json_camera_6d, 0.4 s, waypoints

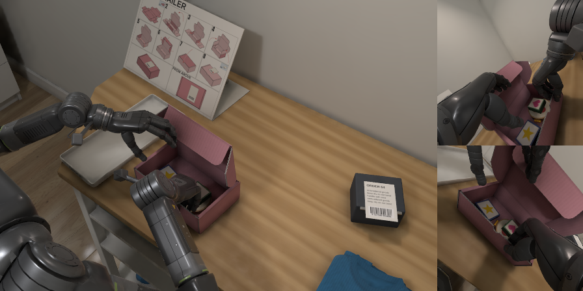R -101 153 1199, 1 67 74, 48 -65 59, 0, tips 17 41 124, 17 53 124, 5 50 125, -12 47 122, -27 49 109. L -156 10 1197, 55 66 51, -83 40 39, 80, tips 15 1 125, 21 -94 126, 4 -94 125, -11 -95 121, -28 -96 107. Base. Camera 1047, -1 -68 -74
{"right": {"position": [-0.101, 0.153, 1.199], "rotation": [-0.878, -0.348, 0.329, 0.479, -0.653, 0.586], "gripper": 0.000, "thumb": [0.017, 0.041, 0.124], "index": [0.017, 0.053, 0.124], "middle": [0.005, 0.050, 0.125], "ring": [-0.012, 0.047, 0.122], "little": [-0.027, 0.049, 0.109]}, "left": {"position": [-0.156, 0.010, 1.197], "rotation": [-0.054, 0.636, -0.770, -0.833, 0.396, 0.386], "gripper": 0.080, "thumb": [0.015, 0.001, 0.125], "index": [0.021, -0.094, 0.126], "middle": [0.004, -0.094, 0.125], "ring": [-0.011, -0.095, 0.121], "little": [-0.028, -0.096, 0.107]}, "base": [0.000, 0.000, 0.000]}

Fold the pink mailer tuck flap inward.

{"right": {"position": [-0.100, 0.155, 1.201], "rotation": [-0.876, -0.350, 0.332, 0.483, -0.650, 0.587], "gripper": 0.000, "thumb": [0.014, 0.072, 0.108], "index": [0.020, 0.036, 0.117], "middle": [0.005, 0.038, 0.119], "ring": [-0.012, 0.044, 0.120], "little": [-0.027, 0.050, 0.109]}, "left": {"position": [-0.154, 0.008, 1.200], "rotation": [-0.048, 0.634, -0.772, -0.836, 0.397, 0.378], "gripper": 0.080, "thumb": [0.015, 0.001, 0.125], "index": [0.021, -0.094, 0.126], "middle": [0.004, -0.094, 0.125], "ring": [-0.014, -0.091, 0.122], "little": [-0.027, -0.096, 0.107]}, "base": [0.000, 0.000, 0.000]}
